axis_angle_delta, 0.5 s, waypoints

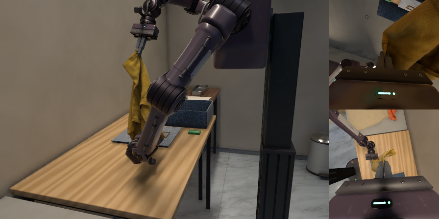R 462 6 1284, 18 47 -86, 98 -13 13, 2. L 391 5 945, -9 -98 17, 97 -12 -23, 3. Base. Camera 17 1010 1333, 31 -91 -27, -95 -31 -4

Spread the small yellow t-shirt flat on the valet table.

right position: 0.0 0.0 0.0; rotation: -0.54 -0.49 0.68 0.1; gripper: 0.0
left position: 0.0 0.0 0.0; rotation: -0.05 -0.36 -0.93 0.1; gripper: 0.0
base: 0.0 0.0 0.0
